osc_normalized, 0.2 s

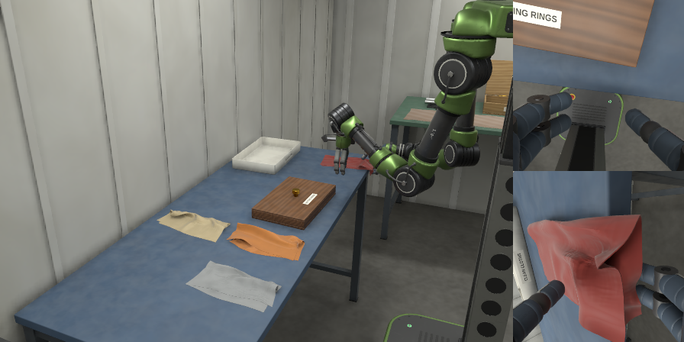R 442 -437 870, 78 5 -62, -62 -4 -78, 62, tips 0 -40 145, 12 39 146, -12 39 146. L 467 -21 1001, 0 1 -100, 4 -100 -1, 49, tips 0 34 145, 12 -33 146, -12 -33 146. Base. Camera 47 1677 1690, 39 -84 -38, -91 -42 -1

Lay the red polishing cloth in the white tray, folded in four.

[-0.009, 0.000, 0.004, 0.000, 0.000, 0.000, 0.15, 0.000, 0.017, 0.000, 0.000, -0.017, 0.000, 0.000, -0.017, 0.000, 0.000, 0.000, 0.000, 0.000, 0.000, 0.000, 0.22, 0.000, 0.000, 0.000, 0.000, 0.000, 0.000, 0.000, 0.000, 0.000, 0.000, 0.000, 0.000]
